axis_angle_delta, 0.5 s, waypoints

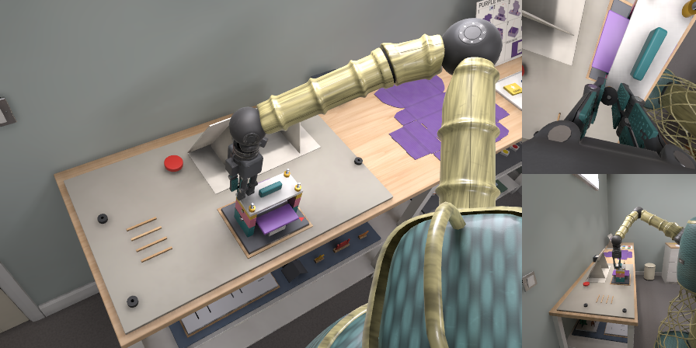R 627 -227 181, 0 0 -100, -100 8 0, 23. Base. Camera 130 248 1097, 43 -46 -78, -65 -76 10

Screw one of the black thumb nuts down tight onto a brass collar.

position: 0.0 -0.1 0.0; rotation: -0.06 -0.06 1.00 5.0; gripper: 3.4
base: 0.0 0.0 0.0
